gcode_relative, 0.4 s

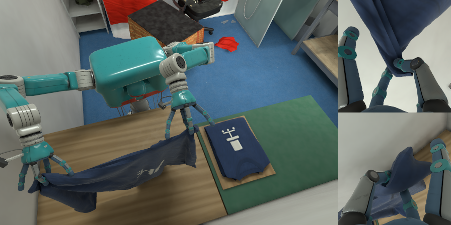R 567 -425 495, 77 -10 -62, -62 8 -78, 2, tips 0 -9 123, 77 0 122, 0 7 125, -75 0 122. L 626 51 578, 90 -12 -42, -42 7 -91, 0, tips 0 7 121, 76 0 121, 0 -5 125, -76 0 122. Base. Camera 834 -116 1132, -46 20 -86, 41 91 0

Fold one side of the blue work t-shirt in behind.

T1 G91 G1 X12.4 Y-17.5 Z-25.0 A0.0 B0.0 C0.0 S0.0
T2 G91 G1 X11.7 Y-24.4 Z4.9 A-0.7 B-4.2 C0.4 S0.0
